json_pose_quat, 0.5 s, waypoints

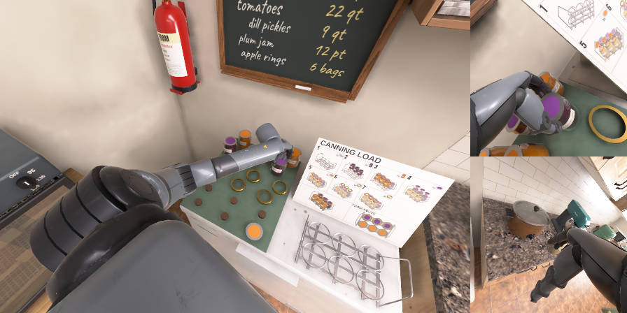R 429 -500 443, 2 -1 -100, 82 -57 2, 96, tips 17 -13 122, 29 106 123, 6 107 125, -18 107 121. L 660 238 109, 1 1 -100, -97 24 -1, 64, tips 17 -6 123, 27 -86 125, 6 -86 124, -13 -40 64. Base. Camera 110 51 740, 51 43 -75, 65 -76 0
{"right": {"position": [0.429, -0.500, 0.443], "rotation": [0.010, 0.887, 0.461, 0.005], "gripper": 0.096, "thumb": [0.017, -0.013, 0.122], "index": [0.029, 0.106, 0.123], "middle": [0.006, 0.107, 0.125], "ring": [-0.018, 0.107, 0.121]}, "left": {"position": [0.660, 0.238, 0.109], "rotation": [0.007, -0.616, 0.788, -0.001], "gripper": 0.064, "thumb": [0.017, -0.006, 0.123], "index": [0.027, -0.086, 0.125], "middle": [0.006, -0.086, 0.124], "ring": [-0.013, -0.040, 0.064]}, "base": [0.000, 0.000, 0.000]}

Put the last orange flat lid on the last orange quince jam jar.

{"right": {"position": [0.429, -0.499, 0.443]}, "left": {"gripper": 0.075, "thumb": [0.017, -0.001, 0.123], "index": [0.027, -0.093, 0.125], "middle": [0.006, -0.092, 0.124], "ring": [-0.013, -0.040, 0.066]}}
